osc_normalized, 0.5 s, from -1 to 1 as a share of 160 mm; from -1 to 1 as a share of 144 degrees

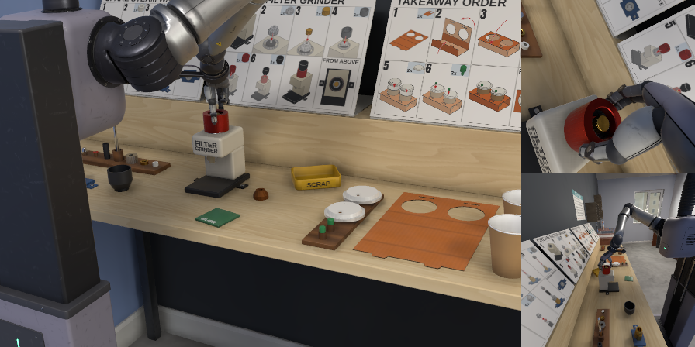R 475 -18 173, 0 0 -100, 90 43 0, 52, tips 12 6 105, 20 71 105, 5 71 105, -8 35 48. Base. Camera -827 -889 603, 81 47 -35, 49 -87 -5

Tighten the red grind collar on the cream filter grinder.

[0.000, 0.000, 0.000, 0.001, 0.000, -0.376, 0.07, 0.000, 0.000, 0.000, 0.000, 0.000, 0.000, 0.000, 0.000, 0.000, 0.000, 0.000, 0.000, 0.000, 0.000, 0.000]
